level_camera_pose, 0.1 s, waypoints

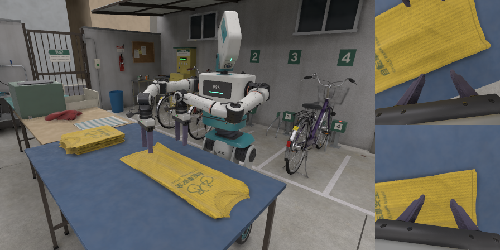R -206 463 1021, 0 100 0, -51 0 86, 77. L -32 464 1124, 0 100 0, -50 0 86, 76. Base. Camera 567, 0 31 95, 100 -1 0
R448616505500600500449500586077 L492616531500600500450500586076 B500500500

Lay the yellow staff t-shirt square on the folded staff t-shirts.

R449616505500600500450500587077 L492616531500600500450500587076 B526503605
